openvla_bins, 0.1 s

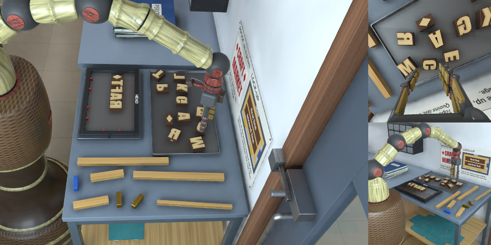R 80 -8 1487, -10 64 77, 31 -71 63, 57. Base. Camera 1197, 9 -63 -77

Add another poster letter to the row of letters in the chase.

126 131 132 128 128 128 110 128 128 128
